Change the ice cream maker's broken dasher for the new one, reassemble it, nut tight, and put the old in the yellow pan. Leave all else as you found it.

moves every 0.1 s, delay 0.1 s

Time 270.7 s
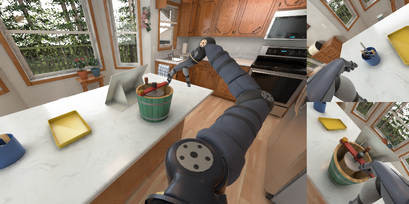C531 R531559406500600500410500544096t515488623i521606624m504606625r487607622l472604602e579550335 L370557296500600500590500456096t515512623i521394624m504394625r487393622l472396602e390541210 E436531

hold
L500499500
L500498500
Re502497498 L500496500e500496500
Re503495497 L500493499e500493499
Re503494496 L500491499e500491499
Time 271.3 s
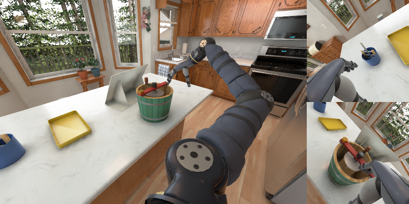C531 R531560406500600500410500544096t515488623i521606624m504606625r487607622l472604602e579550334 L370557296500600500590500456096t515512623i521394624m504394625r487393622l472396602e390540210 E436531

R500501499e503493496 L500489499e500489500
Re504491496 L500487500e500487500
Re504490496 L500486500e500485500
Re504489495 L500485500e500484500
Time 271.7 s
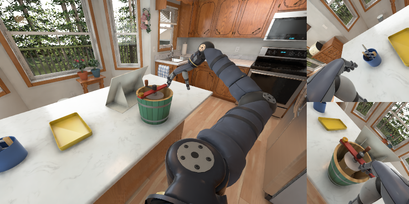C531 R530565406500600500410500544096t515488623i521606624m504606625r487607622l472604602e580551333 L370557296500600500590500456096t515512623i521394624m504394625r487393622l472396602e390540210 E436531

Re504488495 L500482500e500483500
Re504487495 L500481499e500482500
Re504488495 L500480499e500481500
Re504487495 L500479500e500480500
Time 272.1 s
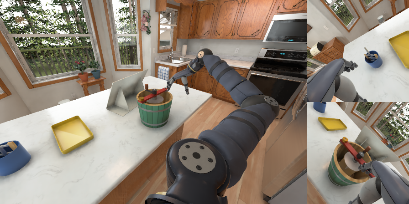C531 R531572406500600500410500544096t515488623i521606624m504606625r487607622l472604602e582553331 L370557296500600500590500456096t515512623i521394624m504394625r487393622l472396602e390540210 E436531

Re504485495 L500478500e500479501
Re504484495 L500478500e500479500
Re503484495 L500478499e500478500
Re503484496 L500477499e500478500
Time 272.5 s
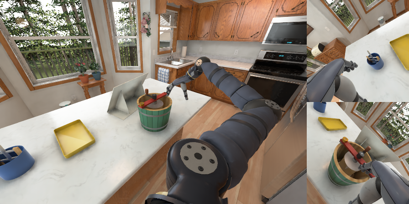C531 R530581406500600500410500544096t515488623i521606624m504606625r487607622l472604602e583556329 L370556296500600500590500456096t515512623i521394624m504394625r487393622l472396602e390540211 E436531

Re503484496 L500477500e500478500
Re503484496 L500478500e500477500
Re502484496 L500479500e500478499
Re502484497 L500479500e500479500
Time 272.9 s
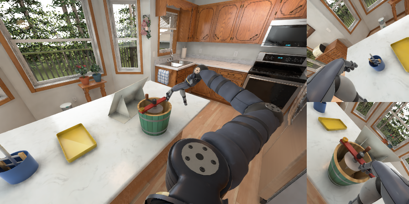C531 R530591406500600500410500544096t515488623i521606624m504606625r487607622l472604602e585559327 L370556296500600500590500456096t515512623i521394624m504394625r487393622l472396602e390540211 E436531

R500499499e502484497 L500480500e500480500
Re501484498 L500482499e499481499
Re501484498 L500483499e499481499
Re501486498 L500484500e499483499
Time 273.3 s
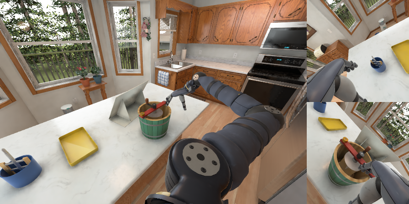C531 R530600406500600500410500544096t515488623i521606624m504606625r487607622l472604602e585561326 L370557296500600500590500456096t515512623i521394624m504394625r487393622l472396602e390540211 E436531

L500486500e500486500
Re500491499 L500488500e500488500
L500490500e500491499
L500491500e500493499
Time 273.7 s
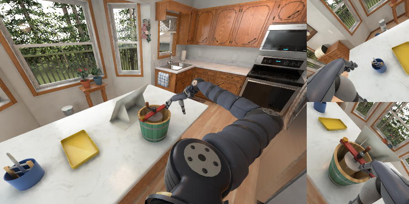C531 R530607406500600500410500544096t515488623i521606624m504606625r487607622l472604602e585563326 L370558296500600500590500456096t515512623i521394624m504394625r487393622l472396602e389541210 E436531

L500494499e500495499
L500496499e500496500
hold
L500499500
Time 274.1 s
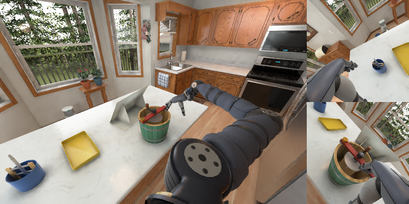C531 R530609406500600500410500544096t515488623i521606624m504606625r487607622l472604602e585563326 L370558296500600500590500456096t515512623i521394624m504394625r487393622l472396602e389541210 E436531

R500499500
hold
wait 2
B502500495
B505500486
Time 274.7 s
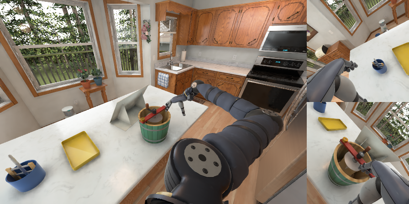C531 R531609406500600500410500544096t515488623i521606624m504606625r487607622l472604602e585563326 L370558296500600500590500456096t515512623i521394624m504394625r487393622l472396602e389541210 E436531

B509500475
R501500501 B513500465
L500501503 B517499456
B520499448
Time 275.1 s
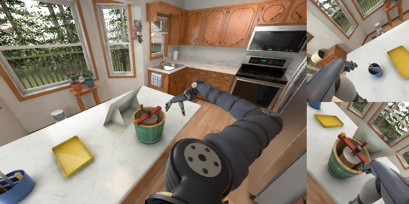C531 R531609406500600500410500544096t515488623i521606624m504606625r487607622l472604602e584563327 L370557296500600500590500456096t515512623i521394624m504394625r487393622l472396602e390541208 E436531

R501501500 B523499441
R501500500 B526499435
B528498428
L500500501 B529498423
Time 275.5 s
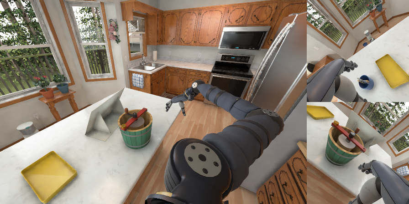C531 R531609406500600500410500544096t515488623i521606624m504606625r487607622l472604602e584563327 L370558296500600500590500456096t515512623i521394624m504394625r487393622l472396602e391541207 E436531

B530498421
R501501500 L501499501 B531498421
B531497419
B530497420
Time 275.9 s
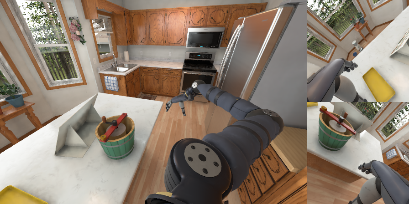C531 R531609405500600500410500544096t515488623i521606624m504606625r487607622l472604602e584563327 L370558296500600500590500456096t515512623i521394624m504394625r487393622l472396602e392541207 E436531

B530498424
B529498429
B527498431
R500499500 B524498436
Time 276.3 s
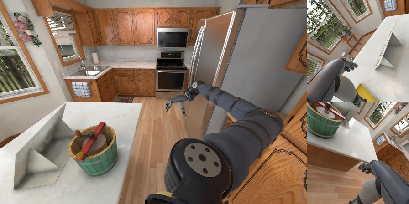C531 R531609405500600500410500544096t515488623i521606624m504606625r487607622l472604602e584563327 L370558296500600500590500456096t515512623i521394624m504394625r487393622l472396602e392541207 E436531

B521498444
B519499452
R500500499 L501499498 B515499461
B512499470
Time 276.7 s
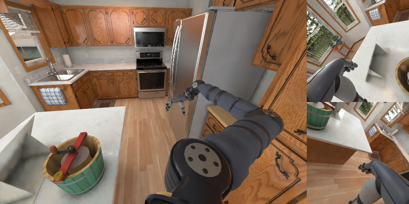C531 R531609405500600500410500544096t515488623i521606624m504606625r487607622l472604602e585563326 L370557296500600500590500456096t515512623i521394624m504394625r487393622l472396602e391541209 E436531

B508499479
L500499498 B504499489
R499499499 L500499497
hold
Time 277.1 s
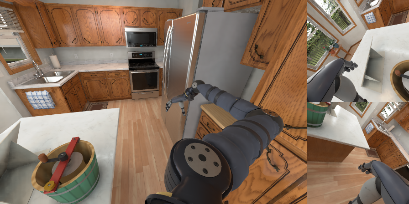C531 R531610405500600500410500544096t515488623i521606624m504606625r487607622l472604602e586563325 L370558296500600500590500456096t515512623i521394624m504394625r487393622l472396602e390541210 E436531

hold
hold
hold
E503501
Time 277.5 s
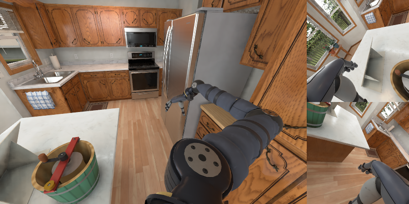C531 R530609406500600500410500544096t515488623i521606624m504606625r487607622l472604602e585563326 L370557296500600500590500456096t515512623i521394624m504394625r487393622l472396602e389541211 E436531

E518505
E546513
E581522
E612531
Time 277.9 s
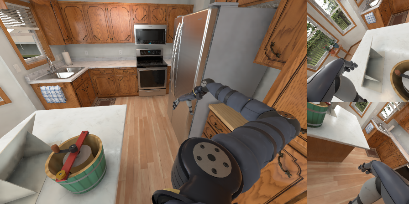C532 R549609401500600500415500553096t515488623i521606624m504606625r487607622l472604602e595563316 L378557309500600500585500447096t515512623i521394624m504394625r487393622l472396602e388540222 E442532

E634537
E643540
E639539
E622534
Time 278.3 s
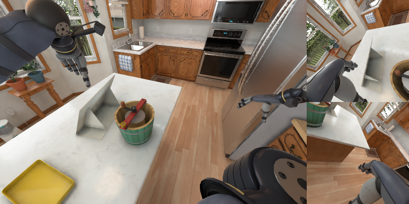C541 R631606347500600500457500590096t515488623i521606624m504606625r487607622l472604602e625560250 L437554360500600500543500410096t515512623i521394624m504394625r487393622l472396602e399538281 E474541

E594526
E558516
hold
hold
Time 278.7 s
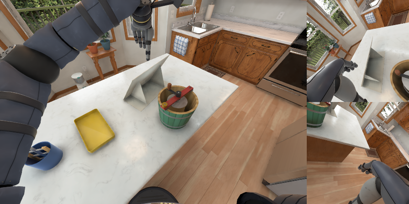C548 R664604288500600500494500600096t515488623i521606624m504606625r487607622l472604602e622558201 L490552374500600500506500400096t515512623i521394624m504394625r487393622l472396602e425536315 E497548

hold
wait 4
Lr500501500
Li501500500m501500500r500518501l500505503
Li502500500r501548490l503533506
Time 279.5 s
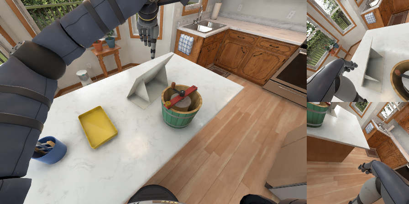C548 R665604284500600500496500600096t515488623i521606624m504606625r487607622l472604602e621558198 L493552374500600500504500400096t515512623i521394624m504394625r487393622l472396602e427536316 E498548

Li502500500m502500500r502563461l507560489
Lr502544449l507557460
Lr501518458l502530455
Ll501505469
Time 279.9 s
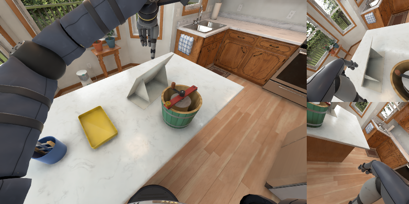C548 R665604284500600500496500600096t515488623i521606624m504606625r487607622l472604602e621558198 L493552374500600500504500400096t515512623i523394624m506394625r489458587l478456592e427536316 E498548

Lr501500494l501499489
Lr501500498l501500496
Ri499500500m500495500r500499500 Lr500500498
Ri497500500m500471496r500482501l500495503
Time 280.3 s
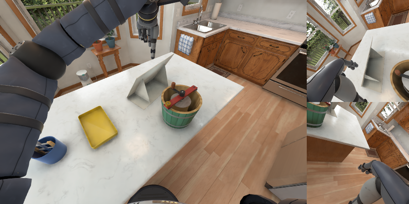C548 R665604284500600500496500600096t515488623i521606624m504606625r487607622l472604602e621558198 L493552374500600500504500400096t515512623i523394624m506394625r490460567l479461561e427536316 E498548

Ri495500500m501446477r501452490l503467506
Ri495500500m502447460r502438461l507440489
Rm502469455r502456449l507443460
Rm501490471r501482461l502470455
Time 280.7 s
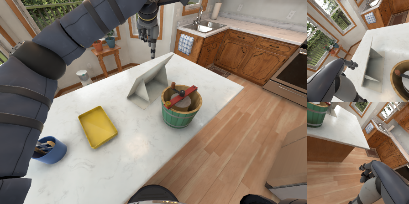C548 R665604284500600500496500600076t515488623i516605624m505554604r488557610l476569608e621558198 L493552374500600500504500400096t515512623i523394624m506394625r490460566l479461560e427536316 E498548

Rr501498481l500495471
Rl501501489
Rr500500495l501500495
Rl501500497
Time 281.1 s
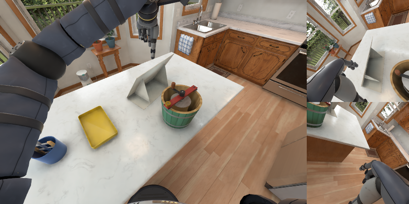C548 R665604284500600500496500600072t515488623i515605624m506544575r490540569l478539562e621558198 L493552374500600500504500400096t515512623i523394624m506394625r490460566l479461560e427536316 E498548

hold
R493500505500498500500t500507502i500487502 L495505498500503500500t500493501i501511501m500508500
R478499514500494500500t500512502i500483502 L486514496500509500500t500488501i501515501m500512500
R464498523500491500500t500511501i500485501 L478524494500514500500t500487501i500513500m500512500
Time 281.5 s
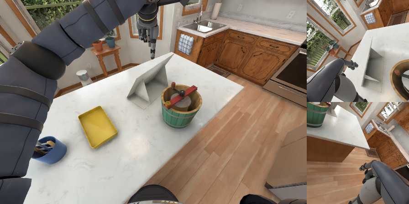C548 R665604284500600500496500600072t515488623i515605624m506544575r490540566l479539560e621558198 L493552374500600500503500400096t515512623i523395624m506394625r490460566l479461560e425536316 E498548

R456497528500490500500t500511500i500489500 L472529492500517500500t500487500i500511500m500512500
R453497530500489500500t500509500i500489500 L470531492500519499500t500487500i500512500m500512500
R453498531500488500500t500510500i500490500 L471531491500519499500t500487500i500513500m500512500
R455499530500488500500t500510500i500496500 L472531491499519500500t500488500i500512500m500512500
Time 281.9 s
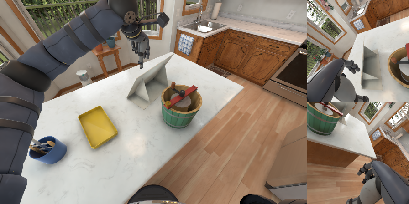C548 R647603296500600500481500598045t515504625i515583626m506544575r490540566l479539560e623557201 L482564370500600501478501402065t515494624i524415625m506412625r490460566l479461560e409547314 E498548

R455499530500488500500t500509500i500497500 L473531491499519500500t500489500i500505500m500512500
R455499530501488501500t500501499i500494499m500500499e510501525 L473531491500519500500t500492500i500505500m500505500e466520480
R454498530501488501500t501516498i502479496m500500497r500501498l500500498e511501528 L472531491500519500500t500498500i500503500m500505500
R454498530500488500500t500503500i500501500m501500500r500501500l501500500e511498532 L471531491500519500500t500498500
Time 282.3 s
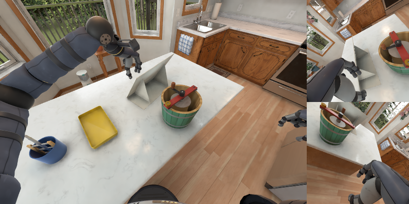C548 R627603309500600500463500593031t515514625i515577625m506544574r490540566l479539560e627556210 L470578366500600500451500413039t515480624i524426625m506426625r490460566l479461560e393558306 E498548

R454499530500488500500m500500501r500500501l500500501e510497535 L472530492500518500500t500492498i499504499m500506498r500499499l500500499
R454498530500488500500l500500501e509498538 L477526493500515500500t500498500i500501500m500501500r500499500
R455498530500488500500 L484519495499511500500t500493499i500504499m500504499r500499499
R455499530501488500500t500499500 L490511497499507500500t500503501i500498501m500498501r500500501
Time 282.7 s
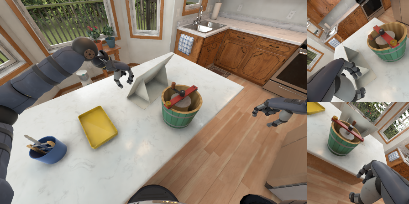C548 R608602322500600500447501585028t515518625i515577625m506544574r490540566l479539560e632555225 L459591363500600501430500428029t515475623i523430625m506430624r490460566l479461559e383565297 E498548

R455499530501488501500 L496504499l500500501
R455499530500489501500 L499501499500501500500m500498501
R454498530500489500500
R454498530501488500500 L500500500
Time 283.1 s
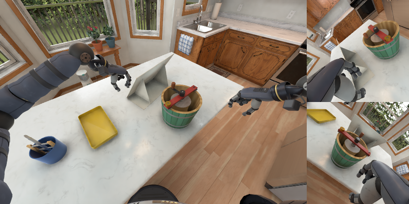C548 R588602335500600500433500574029t515517625i515577625m506544574r490540566l478539560e633554245 L456593362500600500426500433033t515477624i523429626m506429625r490460566l478461560e381567295 E498548

R454498530501488500500
R455499530500488500500e486496552 Le500500500
R455499530500488500500
R454498530501489500500
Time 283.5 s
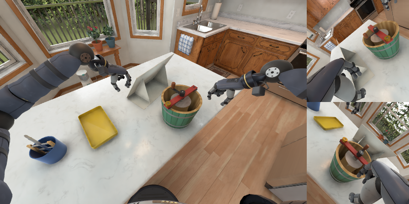C548 R570601347500600500422500563029t515517625i515577625m506544574r490540566l478539560e628553268 L456593362500600500426500433033t515477624i523429626m506429626r490460567l478461560e381567295 E498548

R454498530501489500500
R455498529500488500500
R457499528500488500500e469498542
R462499525501490501500
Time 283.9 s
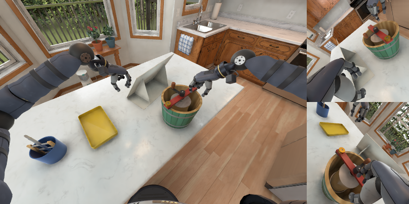C548 R548600361500600499411501546029t515517625i515577625m506544574r490540566l478539560e617552289 L456594362500600500426500433033t515477624i523429626m506429626r490460567l478461560e381567295 E498548

R472498519501493501500
R484499510501496500500
R494499503
hold
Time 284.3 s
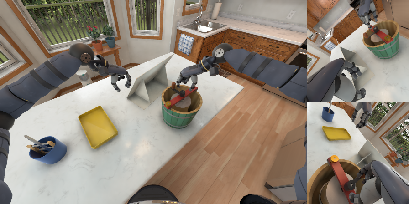C548 R536600369500600500406500535029t515517625i515577625m506544574r490540566l478539560e607553301 L456594362500600500426500433033t515477624i523429626m506429626r490460567l478461560e381567295 E498548

hold
hold
R500512500t500506500i500495500
R500522499
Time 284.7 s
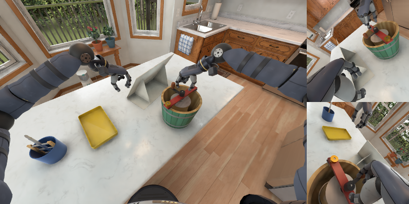C548 R535600370500600500406500535029t515517625i515577625m506544574r490540566l478539560e607553301 L456594362500600500426500433033t515477624i523429626m506429626r490460567l478461560e381567295 E498548

R500522499i500495500
R501515500t500505500i500495500
R501509499t500505500i500495500
Rt500505500i500495500
